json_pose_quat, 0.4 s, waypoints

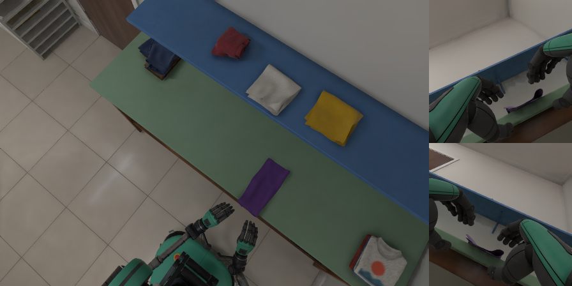R 495 -40 -6, 93 34 -14, 14 4 99, 52, tips 15 13 124, 21 80 125, 4 80 125, -12 81 122, -28 83 109. L 498 58 -3, 93 -35 -13, -12 5 -99, 52, tips 15 -13 124, 21 -80 125, 4 -80 125, -12 -81 122, -27 -82 109. Base. Camera 450 109 1219, 21 16 -96, 60 -80 0
{"right": {"position": [0.495, -0.040, -0.006], "rotation": [0.372, 0.435, 0.619, 0.538], "gripper": 0.052, "thumb": [0.015, 0.013, 0.124], "index": [0.021, 0.080, 0.125], "middle": [0.004, 0.080, 0.125], "ring": [-0.012, 0.081, 0.122], "little": [-0.028, 0.083, 0.109]}, "left": {"position": [0.498, 0.058, -0.003], "rotation": [0.376, -0.426, 0.620, -0.542], "gripper": 0.052, "thumb": [0.015, -0.013, 0.124], "index": [0.021, -0.080, 0.125], "middle": [0.004, -0.080, 0.125], "ring": [-0.012, -0.081, 0.122], "little": [-0.027, -0.082, 0.109]}, "base": [0.000, 0.000, 0.000]}

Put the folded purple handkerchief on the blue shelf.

{"right": {"position": [0.547, -0.043, -0.002], "rotation": [0.375, 0.432, 0.620, 0.537]}, "left": {"rotation": [0.376, -0.426, 0.620, -0.541], "little": [-0.027, -0.083, 0.109]}}
